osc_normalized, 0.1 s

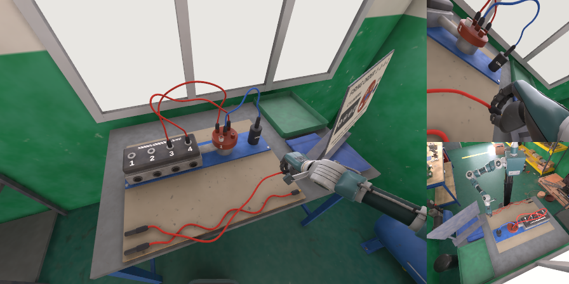R 508 -306 90, 16 -4 -99, 97 18 15, 13, tips 14 30 124, 25 58 126, 6 59 125, -10 43 56, -22 42 51. Base. Camera 132 -6 681, 67 0 -74, -1 -100 0

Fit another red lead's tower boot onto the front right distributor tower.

[0.026, 0.041, 0.061, 0.087, -0.038, -0.058, 1.00, 0.000, 0.000, 0.000, 0.000, 0.000, 0.000, 0.000, 0.000, 0.000, 0.000, 0.000, 0.000, 0.000, 0.000, 0.000, 0.000, 0.000, 0.000]
